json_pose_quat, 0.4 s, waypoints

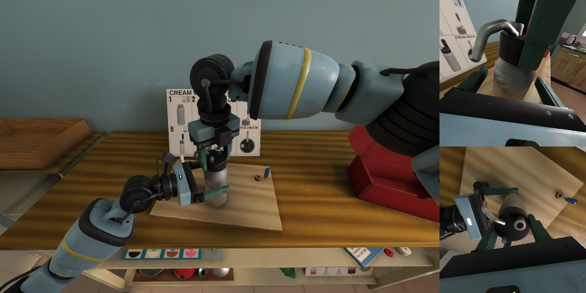R 491 11 190, 0 0 -100, 54 -84 -1, 62. L 493 8 128, 39 -91 -13, -92 -39 0, 100. Base. Head 0 38. Camera 200 0 463, 79 0 -62, 0 -100 0
{"right": {"position": [0.491, 0.011, 0.190], "rotation": [0.003, -0.960, -0.280, 0.001], "gripper": 0.062}, "left": {"position": [0.493, 0.008, 0.128], "rotation": [0.362, 0.626, -0.417, 0.550], "gripper": 0.100}, "base": [0.000, 0.000, 0.000], "head": [-0.001, 0.662]}

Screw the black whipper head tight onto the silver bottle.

{"right": {"position": [0.491, 0.011, 0.191], "rotation": [0.001, -0.974, -0.228, 0.001], "gripper": 0.056}, "left": {"position": [0.493, 0.009, 0.128], "rotation": [0.362, 0.627, -0.416, 0.551]}}
